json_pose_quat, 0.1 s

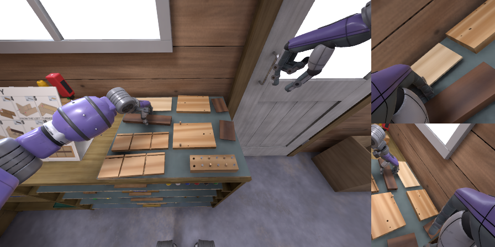R 438 -244 335, 1 0 -100, 82 57 1, 7, tips 15 31 124, 15 63 126, 7 44 74, -10 40 66. L 597 191 39, 0 0 -100, -99 12 0, 48, tips 16 -15 125, 20 -78 126, 4 -78 126, -12 -78 122. Base. Head 0 49. Camera 160 0 502, 66 0 -76, 0 -100 0
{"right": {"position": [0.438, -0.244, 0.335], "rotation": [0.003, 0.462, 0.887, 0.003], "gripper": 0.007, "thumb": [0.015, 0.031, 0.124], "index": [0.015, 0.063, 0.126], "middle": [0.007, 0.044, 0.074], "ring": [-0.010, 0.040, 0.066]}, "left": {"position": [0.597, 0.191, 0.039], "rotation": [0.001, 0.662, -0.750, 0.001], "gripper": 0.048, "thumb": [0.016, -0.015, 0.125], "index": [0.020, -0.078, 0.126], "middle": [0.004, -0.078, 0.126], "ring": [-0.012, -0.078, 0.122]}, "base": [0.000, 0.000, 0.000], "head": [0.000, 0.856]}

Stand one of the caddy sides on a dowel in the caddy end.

{"right": {"thumb": [0.015, 0.032, 0.124], "middle": [0.007, 0.043, 0.074]}, "left": {"position": [0.602, 0.192, 0.052], "rotation": [0.001, 0.688, -0.726, 0.001], "gripper": 0.033, "thumb": [0.016, -0.054, 0.112], "index": [0.020, -0.054, 0.120], "middle": [0.004, -0.065, 0.122], "ring": [-0.012, -0.073, 0.121]}}
